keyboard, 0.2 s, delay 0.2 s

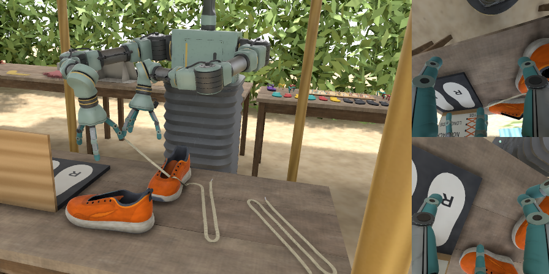R -350 408 1088, 10 98 19, 94 -3 -33, 142, tips 0 -82 146, 70 40 147, -71 40 147. L -243 406 1225, -11 97 -21, 99 12 2, 142, tips 0 82 147, 71 -41 147, -70 -40 147. Base. Camera 535, 1 32 95, 100 -5 0

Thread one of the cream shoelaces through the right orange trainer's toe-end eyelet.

R> a1 f30 w1 k2 j2 L> a1 f30 w2 i3 l1
